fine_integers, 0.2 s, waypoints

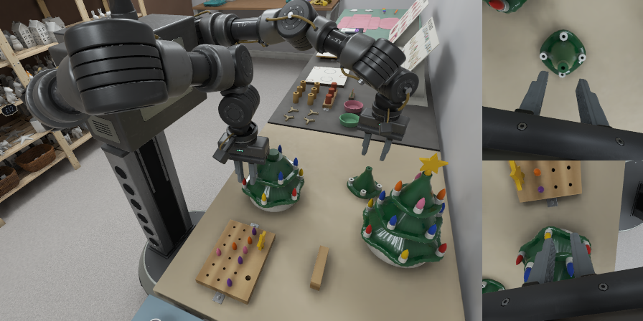R 440 -85 982, 0 1 -100, -98 -20 0, 21. L 697 182 960, 0 0 -100, -100 9 0, 38. Base. Camera 723 -514 1460, -44 64 -63, 86 51 -8
43988,-8488,98225,-24321,19767,57,2132,69719,18216,95960,21154,-23180,-33,3814,0,0,0

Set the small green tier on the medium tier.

43762,-13459,95398,-24483,19613,77,2132,69712,18200,95955,21159,-23185,-35,3814,15,0,0
